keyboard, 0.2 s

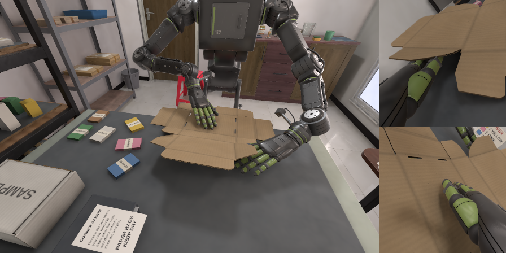R 54 446 639, 1 100 -6, 39 -6 -92, 31, tips 55 104 74, 27 144 97, 4 157 98, -18 145 97, -40 123 85. L 214 447 364, -32 94 -13, 87 35 35, 30, tips 55 -103 75, 26 -144 96, 5 -153 102, -18 -145 97, -40 -123 86. Base. Camera 437, 0 61 79, 100 1 0

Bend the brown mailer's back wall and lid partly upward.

R> x16 middle 0 -2 2 ring 0 2 -2 L> a1 r32 e5 l1 x1 index 1 0 1
